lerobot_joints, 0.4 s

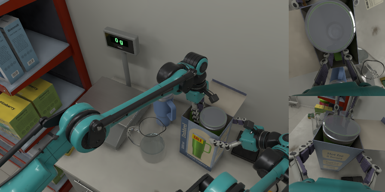R joints 18 77 125 65 99 86, 746 -171 234, 13 90 -42, 99 -15 0, 111. L joints -17 72 99 9 88 98, 759 -83 253, -2 -15 -99, -99 14 -1, 20. Torso joints 408. Camera 134 -275 1073, 55 40 -73, 52 -85 -7
{"right_j1.pos": 18.0, "right_j2.pos": 76.9, "right_j3.pos": 125.4, "right_j4.pos": 64.8, "right_j5.pos": 98.6, "right_j6.pos": 85.7, "right_grip.pos": 96, "left_j1.pos": -16.9, "left_j2.pos": 72.3, "left_j3.pos": 99.3, "left_j4.pos": 8.7, "left_j5.pos": 88.1, "left_j6.pos": 98.4, "left_grip.pos": 18, "t1.pos": 408.4}

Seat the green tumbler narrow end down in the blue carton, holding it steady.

{"right_j1.pos": 18.0, "right_j2.pos": 76.8, "right_j3.pos": 125.4, "right_j4.pos": 64.8, "right_j5.pos": 98.6, "right_j6.pos": 85.7, "right_grip.pos": 92, "left_j1.pos": -16.7, "left_j2.pos": 75.2, "left_j3.pos": 104.0, "left_j4.pos": 9.1, "left_j5.pos": 88.1, "left_j6.pos": 98.2, "left_grip.pos": 0, "t1.pos": 408.5}
